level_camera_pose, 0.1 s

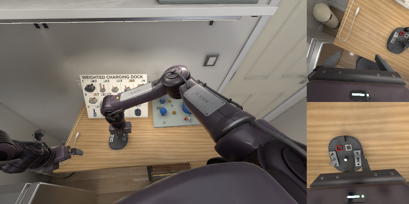R -175 643 298, 1 100 0, 100 -1 8, 19. L -387 539 142, -10 97 22, 92 0 40, 110. Base. Camera 674, 0 75 67, 100 0 0
R456661325501600500600499508019 L403635285490597522592500540110 B500500500

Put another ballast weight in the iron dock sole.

R456662325501600500600499508000
